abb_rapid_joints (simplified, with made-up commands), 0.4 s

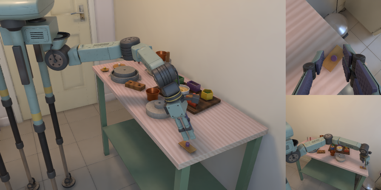R joints 8 99 90 74 104 79 -60, 751 -481 81, 40 -17 -90, -41 -91 0, 36. Torso joints 612. Base. Camera 475 -1203 650, 12 87 -48, 99 -14 0
MoveAbsJ [8.3,98.7,90.4,74.5,104.0,78.9,-60.5], v10, fine, tool0;
g_MoveTo 35.7;
Set_torso [612.2];
Set_base [0.0,0.0,0.0];

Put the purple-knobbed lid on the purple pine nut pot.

MoveAbsJ [8.2,97.8,91.0,74.9,104.7,78.0,-60.9], v30, fine, tool0;
Set_base [0.0,-0.2,0.0];
